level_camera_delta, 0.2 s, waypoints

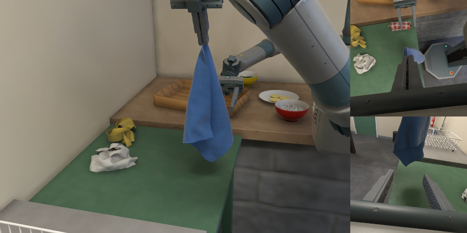R 150 492 1228, -27 31 -91, -96 -1 28, 70. L 71 197 994, 14 87 47, 96 -1 -28, 2. Base. Camera 694, -2 39 92, 100 4 0

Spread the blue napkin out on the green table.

L500500500500500500498 B500500500
